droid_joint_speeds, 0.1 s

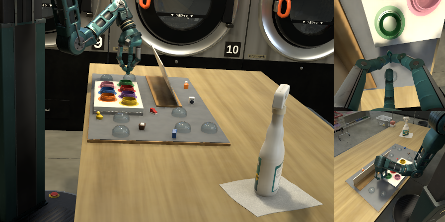R joints -79 6 117 -43 -111 -117, 210 297 98, -1 1 -100, -100 9 1, 18, tips 0 -8 153, 11 7 154, -26 15 152. Torso joints 696. Base. Camera 1205 -1396 560, -41 86 -31, 89 45 8

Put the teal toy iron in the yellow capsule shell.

[0.63, -0.29, 0.43, 0.08, 0.06, -0.33, 0.90, 0.000, 0.000, 0.000, 0.000, 0.000, 0.000, 0.000, 0.000, 0.000, 0.000, 0.000, 0.000, 0.00]
